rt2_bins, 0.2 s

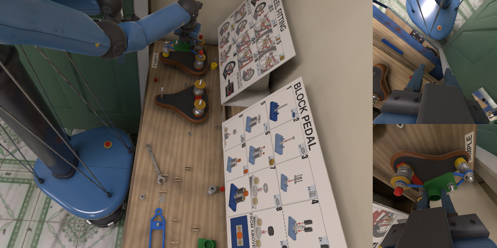R 485 310 138, 9 39 -92, -97 24 1, 31. L 219 203 124, 0 0 -100, -50 86 0, 51. Base. Camera 432 -544 865, 7 52 -85, 99 3 11

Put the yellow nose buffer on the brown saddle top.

0 121 130 130 128 128 145 195 128 128 128 128 128 128 116 128 128 128
